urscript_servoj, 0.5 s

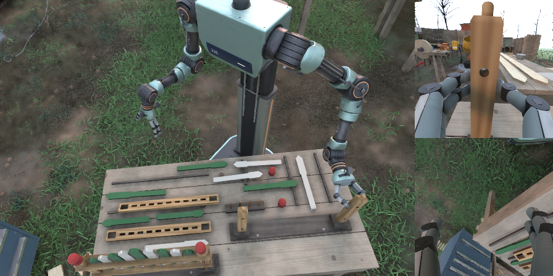R joints -6 9 109 1 -92 -90, 427 -308 179, 20 -14 -97, -2 99 -14, 126, tips 0 -75 146, 12 74 147, -12 74 147. L joints -49 39 74 -96 -63 -103, 194 679 215, 71 71 0, 71 -71 0, 30, tips 0 23 145, 12 -24 146, -12 -24 146. Torso joints 873. Base. Camera 825 564 1323, -38 -41 -82, -65 76 -8
servoj([-0.1090, 0.1619, 1.9094, 0.0181, -1.5979, -1.5680]) # right
rq_move(0) # right
set_thumb([0.000, -0.075, 0.146]) # right
set_index([0.012, 0.074, 0.147]) # right
set_middle([-0.012, 0.074, 0.147]) # right
servoj([-0.8572, 0.6836, 1.2943, -1.6792, -1.1020, -1.8056]) # left
rq_move(195) # left
set_thumb([0.000, 0.023, 0.145]) # left
set_index([0.012, -0.024, 0.146]) # left
set_middle([-0.012, -0.024, 0.146]) # left
set_torso([0.873])
set_base([0.000, 0.000, 0.0000])

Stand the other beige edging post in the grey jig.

servoj([-0.1086, 0.1605, 1.9095, 0.0163, -1.5983, -1.5686]) # right
servoj([-0.8076, 0.6500, 1.2284, -1.7351, -1.0838, -1.7727]) # left
rq_move(225) # left
set_thumb([0.000, -0.002, 0.134]) # left
set_index([0.012, -0.003, 0.139]) # left
set_middle([-0.012, -0.002, 0.139]) # left
set_base([0.000, 0.000, 0.0002])
